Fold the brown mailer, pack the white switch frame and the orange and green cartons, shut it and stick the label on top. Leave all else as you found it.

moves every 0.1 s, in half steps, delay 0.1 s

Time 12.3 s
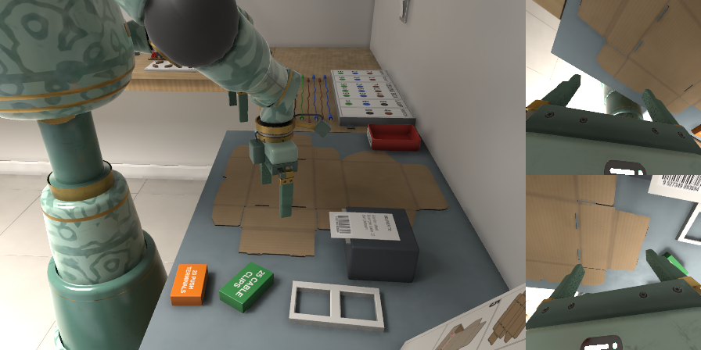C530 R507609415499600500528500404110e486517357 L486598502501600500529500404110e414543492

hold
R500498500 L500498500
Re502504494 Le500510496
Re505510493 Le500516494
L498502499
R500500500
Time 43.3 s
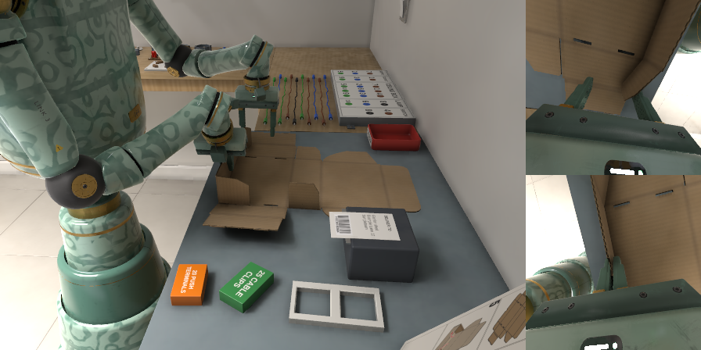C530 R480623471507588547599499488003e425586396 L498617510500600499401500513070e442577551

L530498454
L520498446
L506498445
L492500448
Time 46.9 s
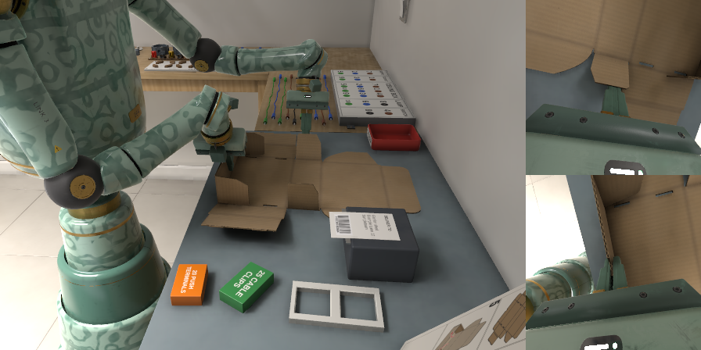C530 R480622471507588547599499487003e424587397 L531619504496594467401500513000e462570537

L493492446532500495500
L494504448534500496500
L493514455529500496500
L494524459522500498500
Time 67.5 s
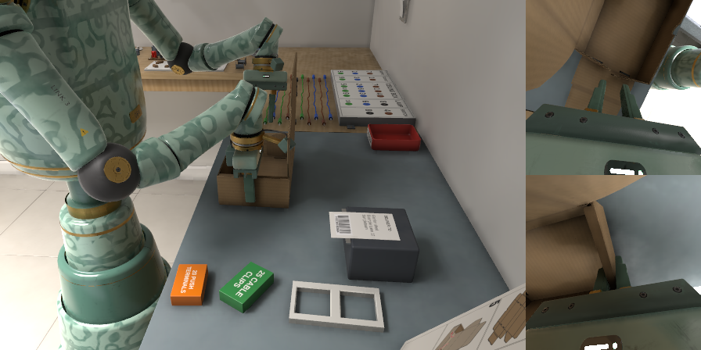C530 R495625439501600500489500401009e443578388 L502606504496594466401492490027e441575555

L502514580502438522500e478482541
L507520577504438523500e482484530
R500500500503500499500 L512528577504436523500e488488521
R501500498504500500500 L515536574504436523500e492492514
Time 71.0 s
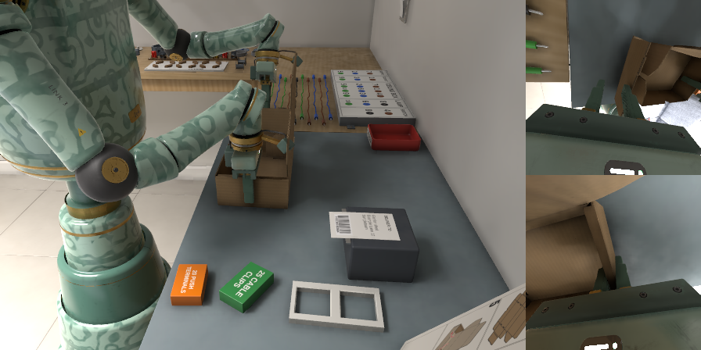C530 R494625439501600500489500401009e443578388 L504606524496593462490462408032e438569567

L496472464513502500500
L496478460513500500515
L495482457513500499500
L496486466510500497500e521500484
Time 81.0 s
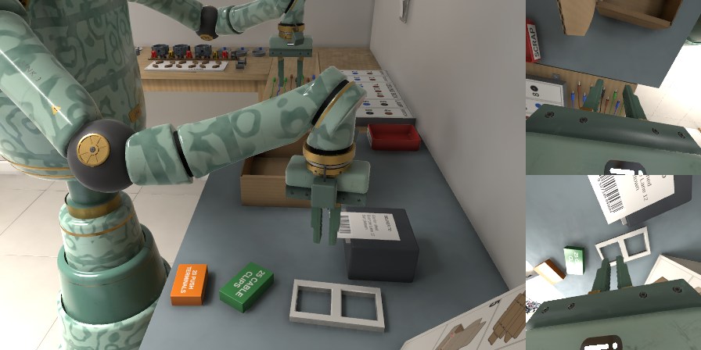C530 R524601376501600499596499471012e454559364 L520588526500600500400500509036e462553564

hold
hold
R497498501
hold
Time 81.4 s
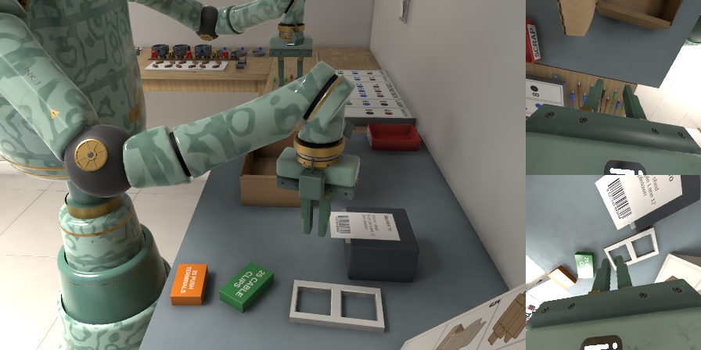C530 R523601379500600500594500466012e453560365 L521588526500600500400500509036e462553564

hold
R502502494500498500519
R519514471500488500500
R535532447500478500520
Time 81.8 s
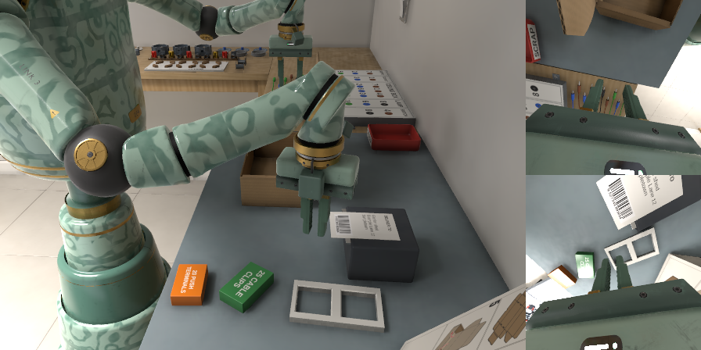C530 R523601379500600500594500467023e453560365 L521588526500600500400500509036e462553564

R539554442500476500500
R534568451498478499500
R519580471
R506584489499496497500
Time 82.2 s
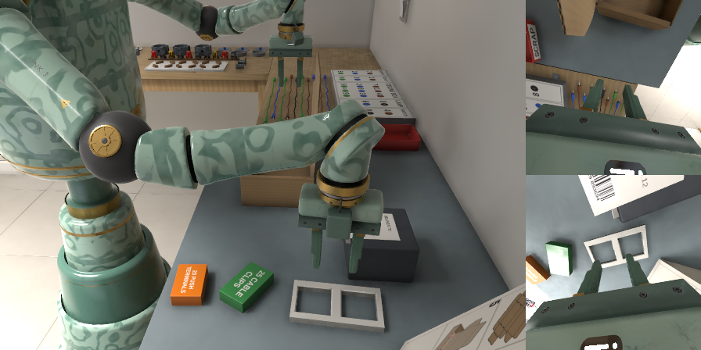C530 R530612368499600500598501483043e458556367 L521588526500600500400500509036e462553564

R501574498
R500556500
R500532500
hold
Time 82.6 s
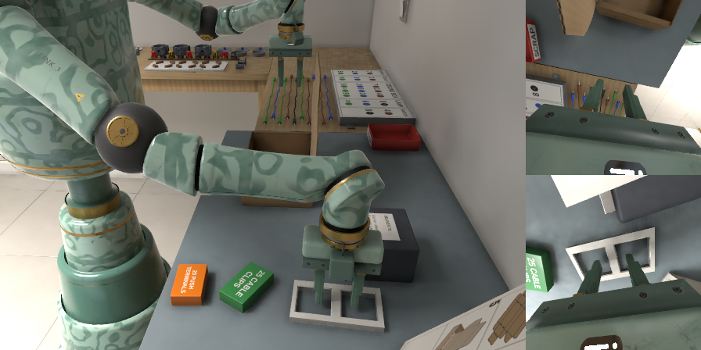C530 R531626367499600500599501484043e461556372 L520588526500600500400500509036e462553564

hold
R498498499500500500468
hold
R500500500
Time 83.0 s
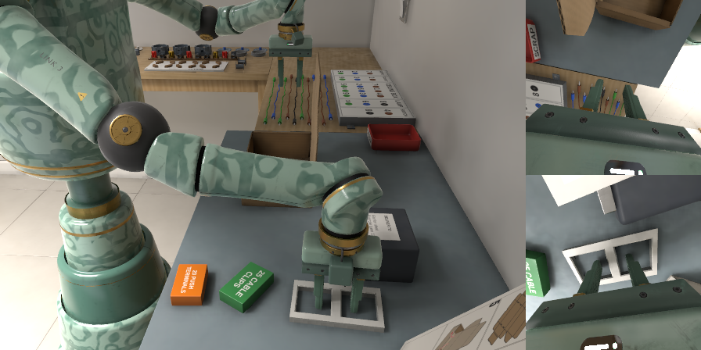C530 R531629367500600500599500484039e461556373 L520588526500600500400500509036e462553564

hold
hold
R499500502500500500495
hold
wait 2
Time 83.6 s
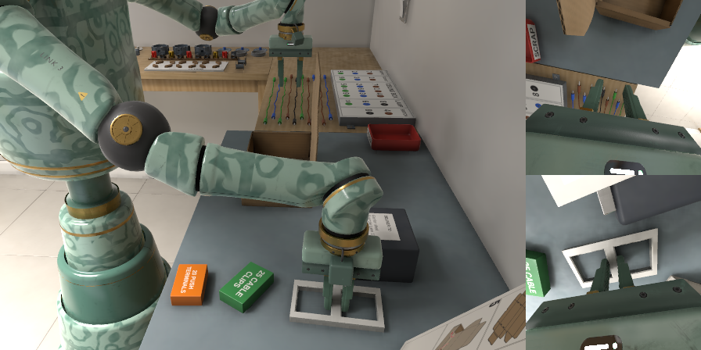C530 R531629367500600500599500484015e461556373 L520588526500600500400500509036e462553564

R500486500
R500468500
R498438499
R496414500
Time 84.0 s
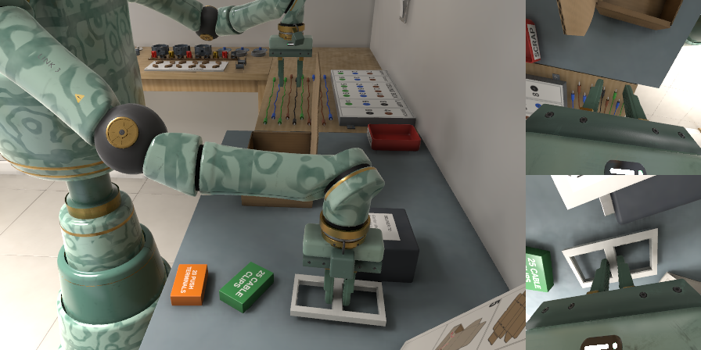C530 R531626367500600500599500485015e460556372 L521588526500600500400500509036e462553564

R493398506
R487398517500504500500
R468428546500522500500
R448462575501538503500e470530495
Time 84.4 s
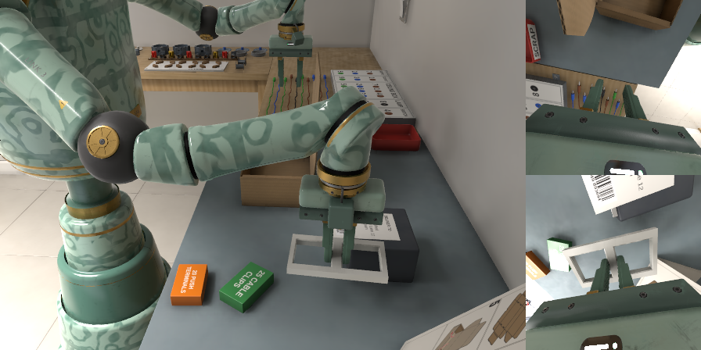C530 R529604370501600499598499481015e457556366 L521588526500600500400500509036e462553564

R438484590501546503500
R437494594502546501500
R439500599502546501500
R447500602503546503500
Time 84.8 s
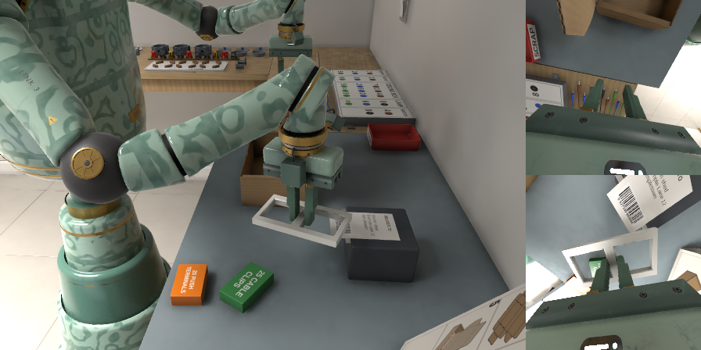C530 R516601389501600499587498450015e450563366 L520588526500600500400500509036e462553564

R455500607504548501500e509496505
R465500611502548501500
R477502611502548501500
R489504614504548501500
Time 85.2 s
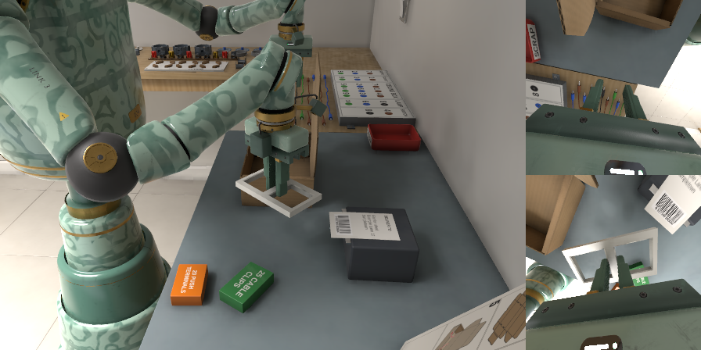C530 R508601411501600499564499423015e451564368 L520588526500600500400500509036e462553564

R503504612502546501500e535498573
R511502613502546501500e534498585
R515504613502546501500e532494591
R518504611501544498500e527490593
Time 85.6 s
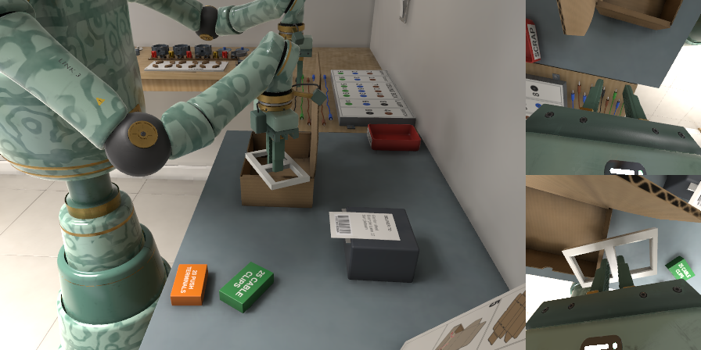C530 R508602436499600500534500406015e458563383 L520588526500600500400500509036e462553564

R519504610501544498500
R520504606501542498500
R518504594501536498500
R514502578501530498500
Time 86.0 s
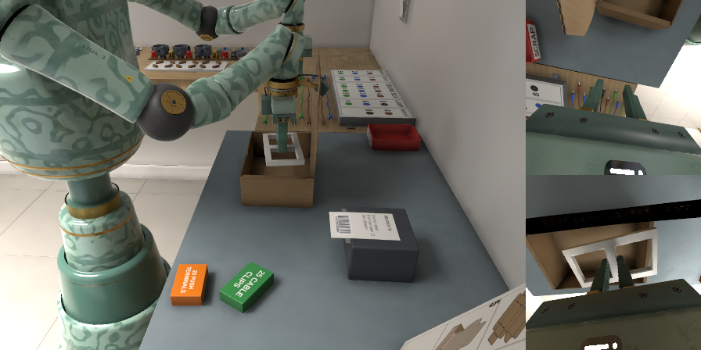C530 R512603459499600499502499400015e464559404 L521588526500600500400500509036e462553564

R507500543503518499500
hold
R500500500
hold
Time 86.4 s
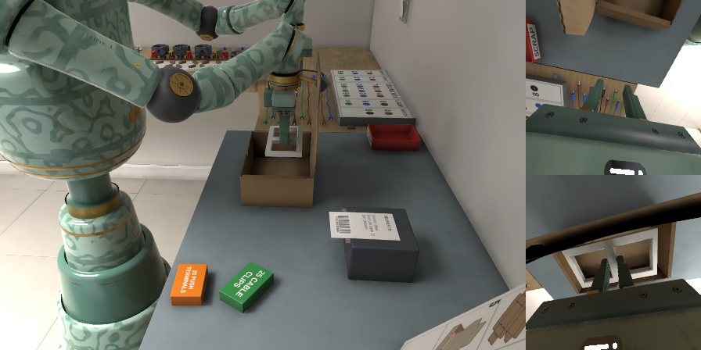C530 R514603467500600500491500400015e465556414 L520588526500600500400500509036e462553564

R498506499
R494538500
R492574499
R494588498501498498500
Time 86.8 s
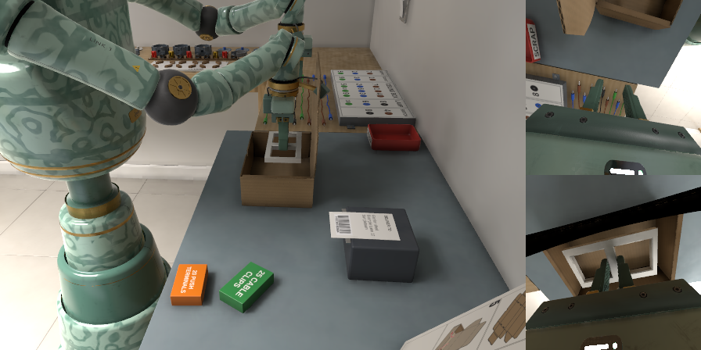C530 R513609467499600500491500400015e464557414 L520588526500600500400500509036e462553564

R498586499
R500570500
R498552499501500498514
R498528499
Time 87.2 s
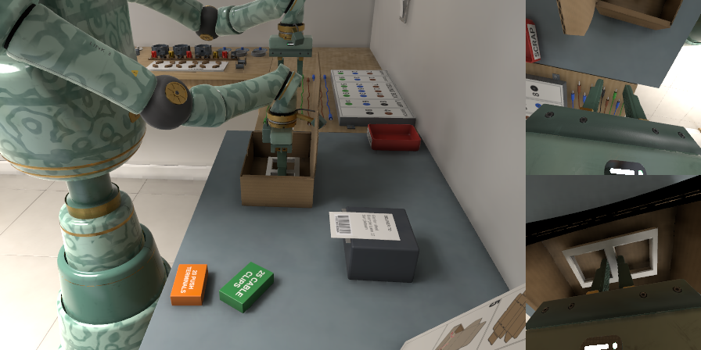C530 R512626467500600500492500400015e461560417 L521588526500600500400500509036e462553564

R500506500500500500500
R500502500
hold
hold
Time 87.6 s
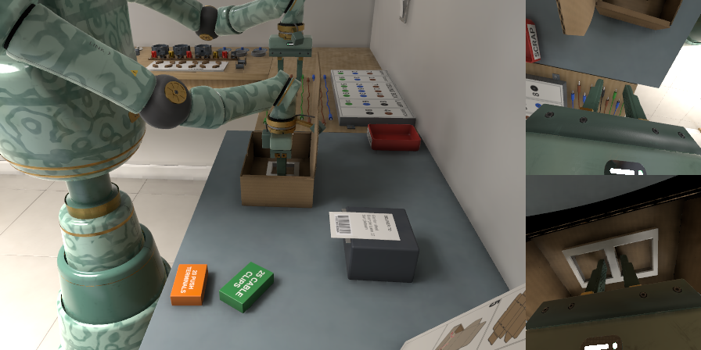C530 R512628467500600500492500400026e460560418 L520588526500600500400500509036e462553564

R500492500
R500458500
R500420500
R499400497
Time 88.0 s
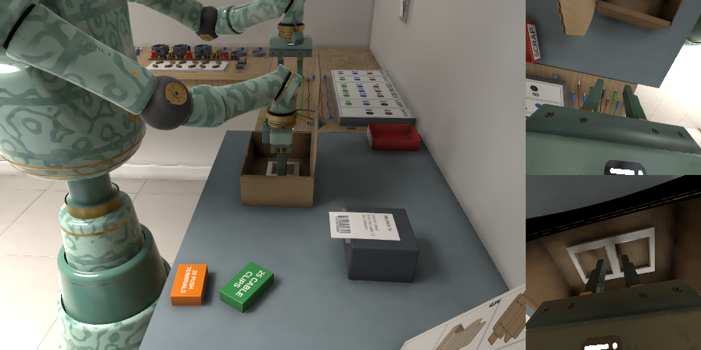C530 R512623467500600500492500400029e461560417 L520588526500600500400500509036e462553564

R495398490500500500507
R482418463e507504453
R468444432499498502509e497518424
R457472411499498502500
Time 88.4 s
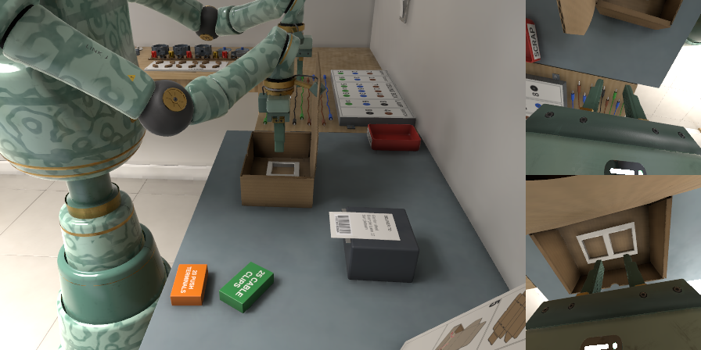C530 R510604461501600500493500400045e463560410 L520588526500600500400500509036e462553564

R453492403499498502509
R451500398499496502500
R451500398499496502509e475498386
R450500400
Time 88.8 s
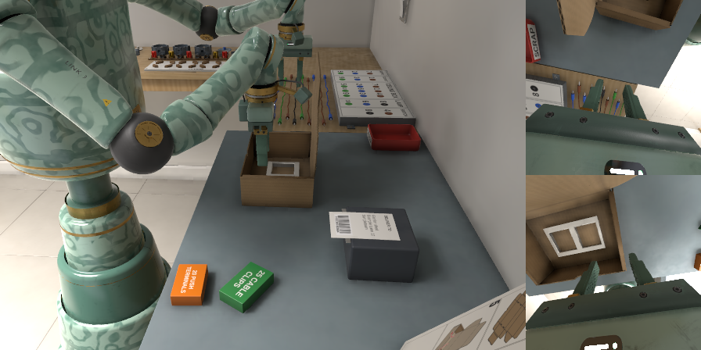C530 R501601441501600501495501400063e458566388 L520588526500600500400500509036e462553564

R451500398499498502508
R451500398499496502500
R451500398497496501509e441494412
R450500400e433494417
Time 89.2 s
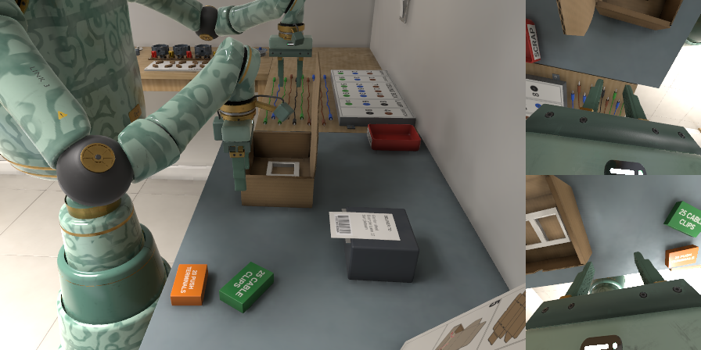C530 R491601419501600501497501400080e449564365 L520588526500600500400500509036e462553564

R450502400499498502509e427490421
R451500398499496502500e422482424
R451500398499496502509e418476429
R451500398e415470436
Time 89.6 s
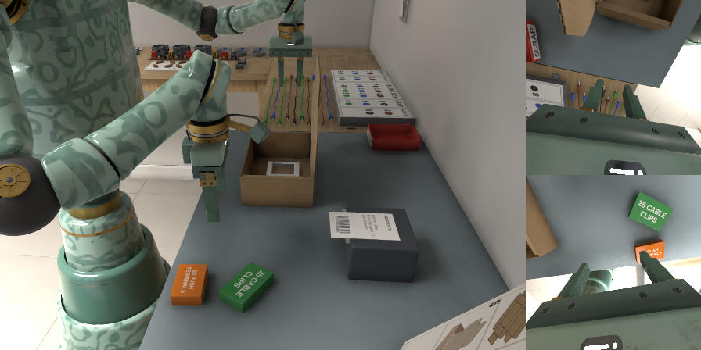C530 R481601398501600501499501400098e433562348 L521588526500600500400500509036e462553564

R453504403497498501504e415466442
R463522422e427476462
R474538445499498502500e442492483
R486528469
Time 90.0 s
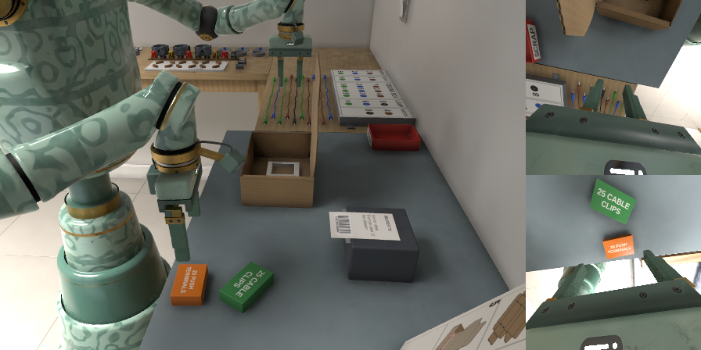C530 R472605379500600500500500400102e416556336 L520588526500600500400500509036e462553564

R495510490
R498502499498500499500
R499500502
hold
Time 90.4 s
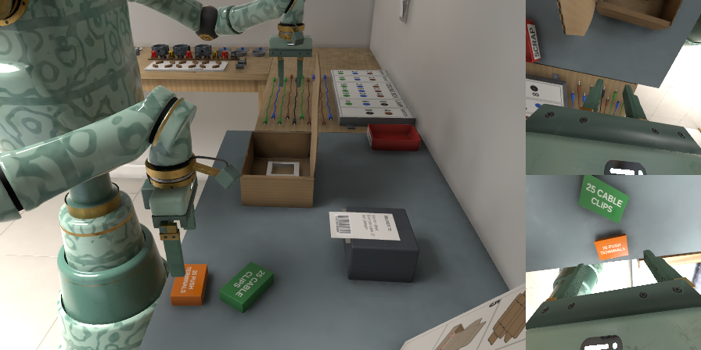C530 R471607376500600500501500400102e411556335 L520588526500600500400500509036e462553564

R500504500
R500532500500502500500
R501560503500504500500
R500572500500504500500
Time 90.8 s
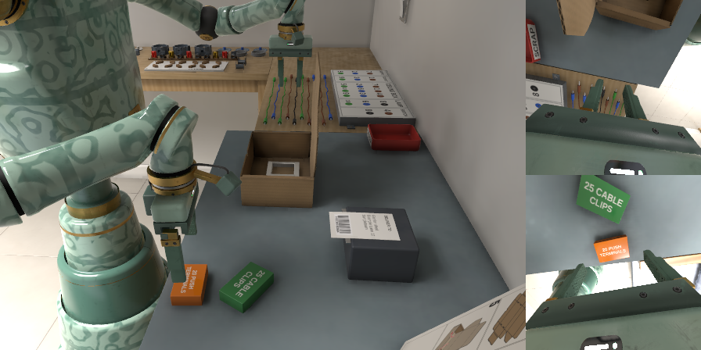C530 R471612377500600500500500400102e411558336 L520588526500600500400500509036e462553564

R500570500
R500558500e486532525
R500544500
R500524500
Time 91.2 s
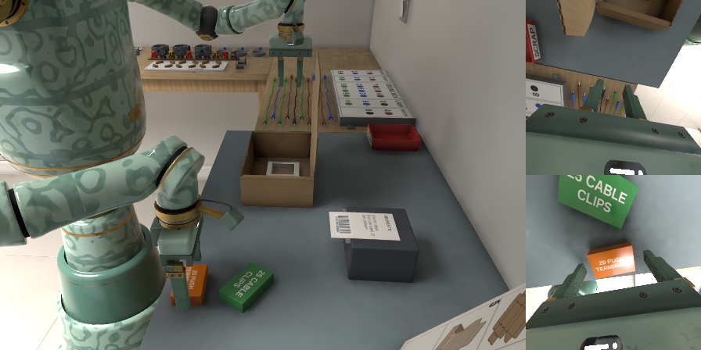C530 R471625377499600500499500400102e408565342 L520588526500600500400500509036e462553564

hold
hold
R498498499500500500469
hold
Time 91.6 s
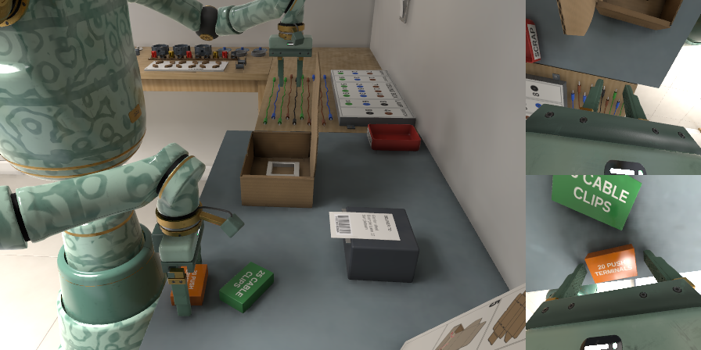C530 R471628377500600500499500400102e407566343 L520588526500600500400500509036e462553564

hold
hold
R500494500500500500495
R500462500
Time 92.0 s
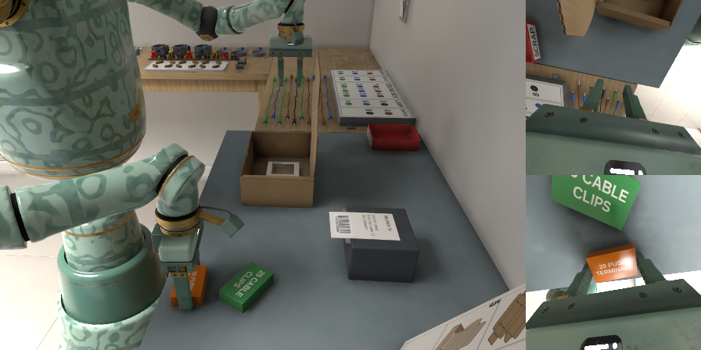C530 R471628377500600500499500400074e407566343 L520588526500600500400500509036e462553564

R499426502
R499404502
R502400507
R511418532
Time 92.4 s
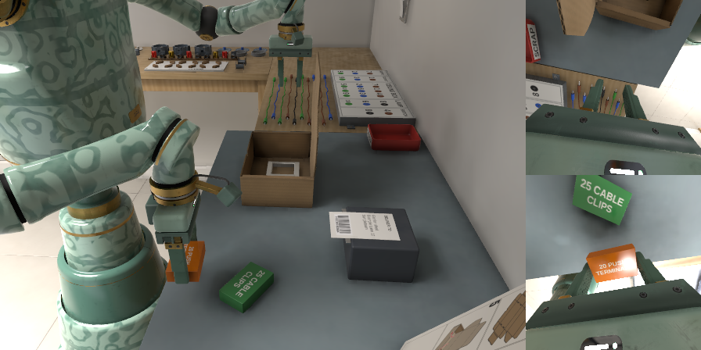C530 R471615377500600500499500400073e410560338 L520588526500600500400500509036e462553564

R524442560500502500500
R535470584e578524542
R539490596502502501500e581534558
R538500598e579530564
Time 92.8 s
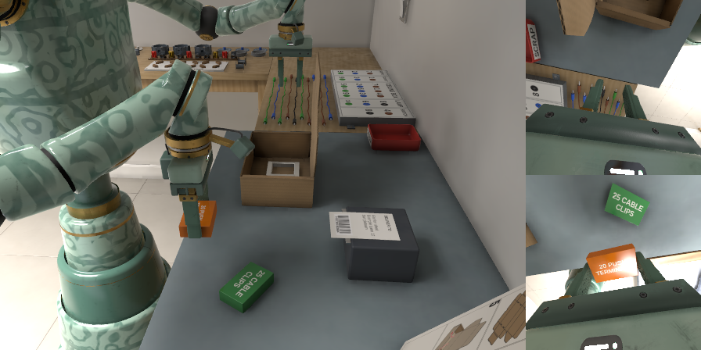C530 R477602391500600500498500400073e423559340 L520588526500600500400500509036e462553564

R538500598e575524567
R538500598501502498500e571518572
R540500598e568514575
R538500598501502498500e562510579
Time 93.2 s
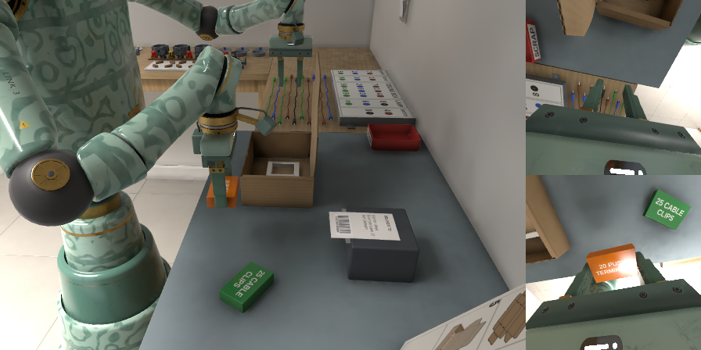C530 R485602412500600500496499400073e440564355 L520588526500600500400500509036e462553564

R538502598502502501500e556508583
R538502598e549506587
R538500598503502499500e543502591
R541500596e538498593
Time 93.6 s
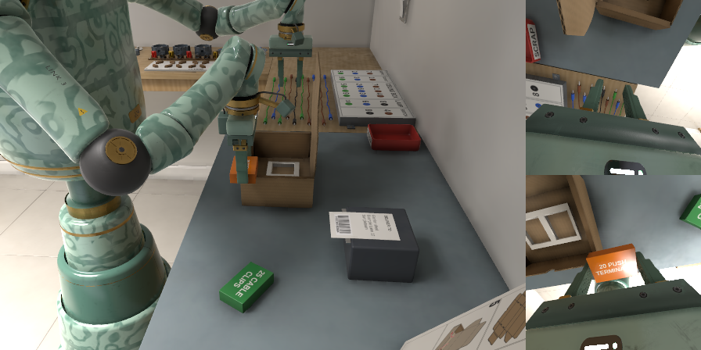C530 R494603434499600500495500400073e453566373 L521588526500600500400500509036e462553564

R539500596501502498500e532496597
R538500598501502498500e525490599
R538502598e522482600
R539502596503502499500e518476599
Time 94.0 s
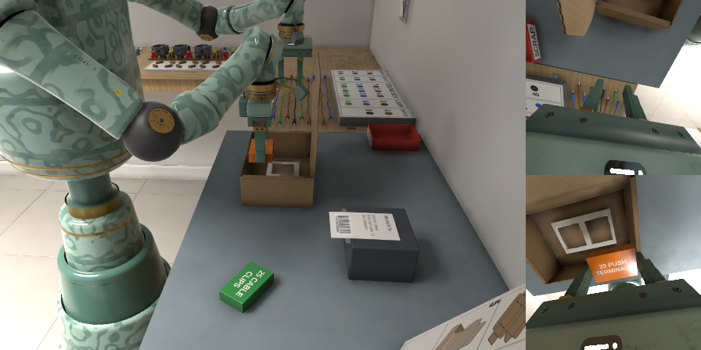C530 R502603455499600499494499400073e460564395 L521588526500600500400500509036e462553564

R538502591
R534500581503502499500
R526500567
R516500538
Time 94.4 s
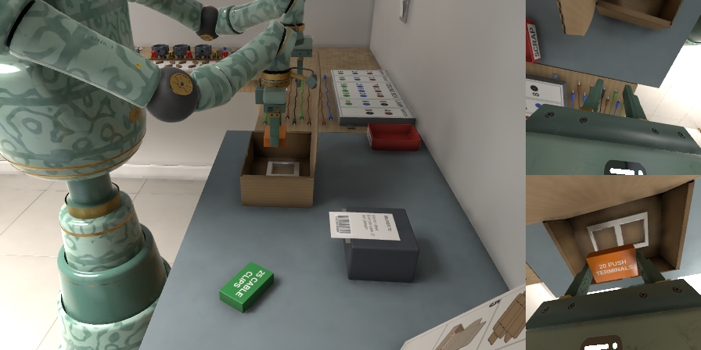C530 R509603474499600499492499400073e464556416 L521588526500600500400500509036e462553564

hold
hold
R498502499
R499506502
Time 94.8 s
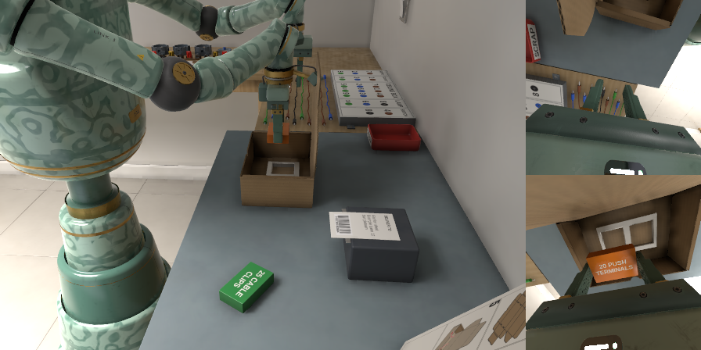C530 R511603477500600500492500400073e464553421 L521588526500600500400500509036e462553564

R500534500
R501564498
R500576500
R500572500
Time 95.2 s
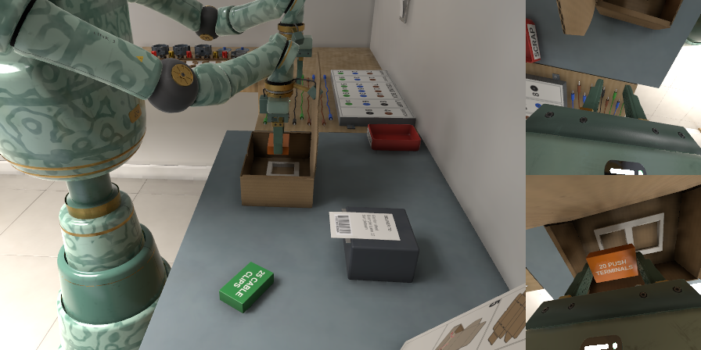C530 R511613477499600500492500400073e463554422 L520588526500600500400500509036e462553564

R498560499
R498544499501500498514
R501522498
R501506498
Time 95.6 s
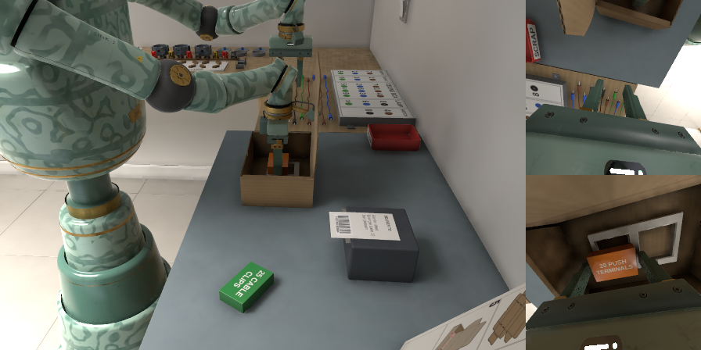C530 R511624477500600500492500400084e461556426 L520588526500600500400500509036e462553564

hold
R498494499
R498460499
R498422499
R499402491
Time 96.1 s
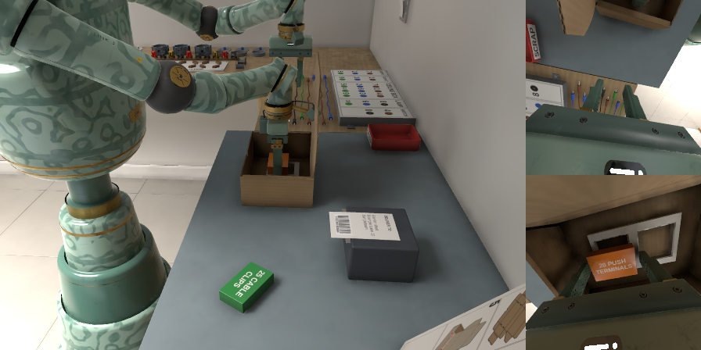C530 R511622477500600500492500400087e461556424 L521588526500600500400500509036e462553564

R495402479500498500500e517492466
R491430445498486499500e512508440
R487466410497472501497
R483490393499468502500
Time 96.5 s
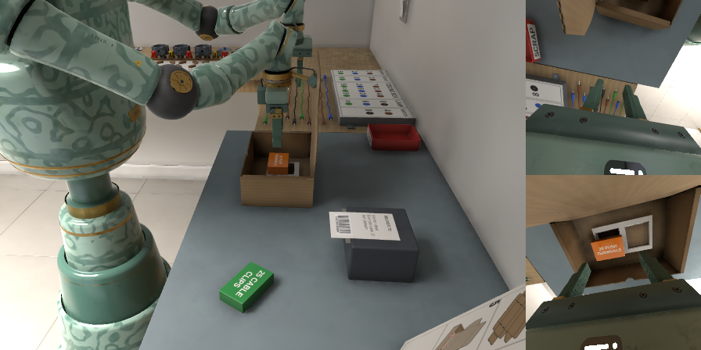C530 R510603471501600500497500400087e464557415 L520588526500600500400500509036e462553564

R482496389499468502500
R482498389497468501500
R481500390497468501500
R481500390497468501500e470512410
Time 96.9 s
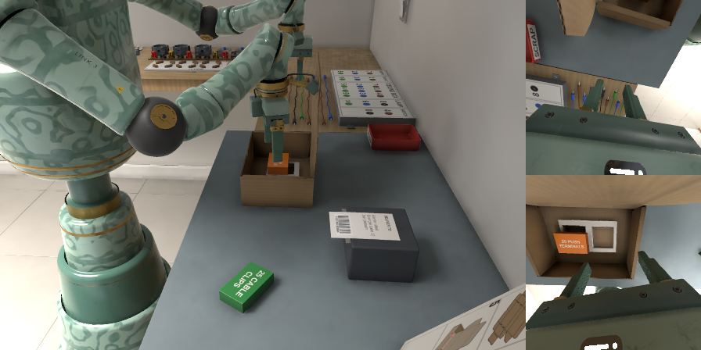C530 R507601448501600501520500402084e461563393 L520588526500600500400500509036e462553564

R482500389499468502500e464510414
R482500389499468502497e461506417
R481500390497468501500e459502421
R481500390497468501500e455500426
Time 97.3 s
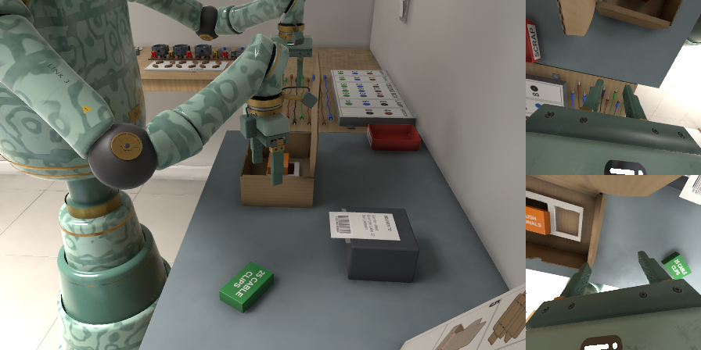C530 R504601427500600501540500409084e454565374 L520588526500600500400500509036e462553564

R481500390499470502500e451498430
R482500389499470502500e447496435
R481500390498468499497e447496442
R483500393498468499500e448494446
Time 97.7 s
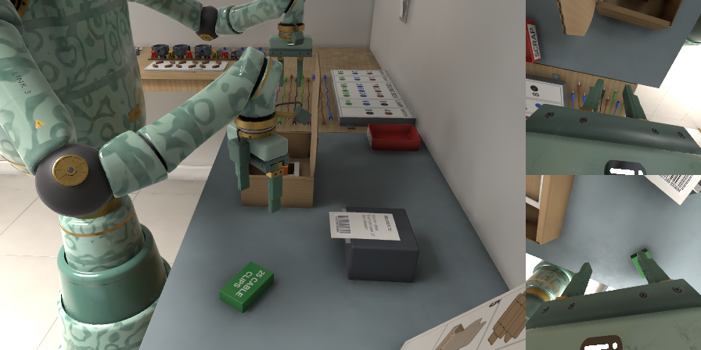C530 R500601404500600501560501420081e443565359 L521588526500600500400500509036e462553564

R484504396497470501500e450494456
R486522413497476501500e453506476
R489538438498484499500e461518496
R495528468498490499500
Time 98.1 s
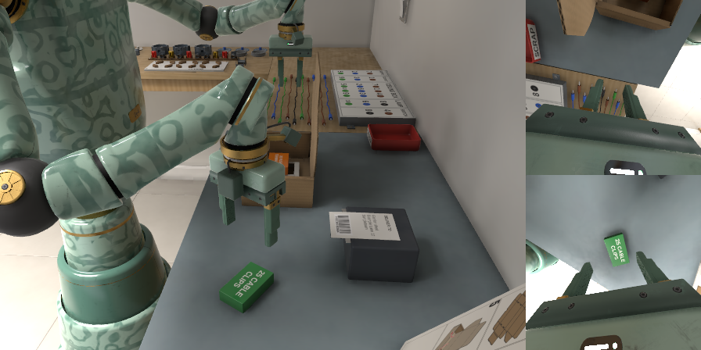C530 R497602381500600500577500436078e432565350 L520588526500600500400500509036e462553564

hold
R499500502500500500500
R499500502
R498506499
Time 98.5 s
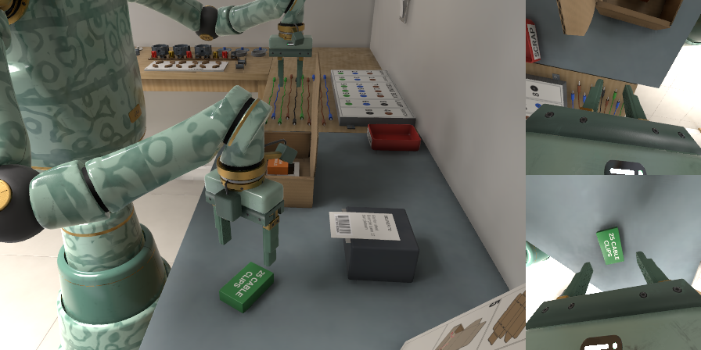C530 R496607375500600500581500441078e429566350 L521588526500600500400500509036e462553564

R497532501
R499560504
R499572504
R499572502
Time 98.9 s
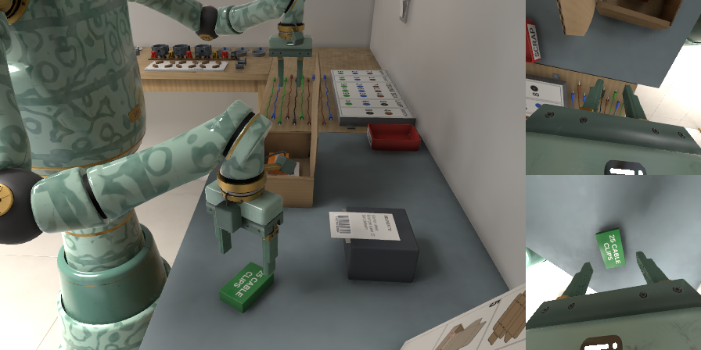C530 R495612375500600500581500441078e428569353 L520588526500600500400500509036e462553564

R499562502
R498546499e492518521
R498526499
hold
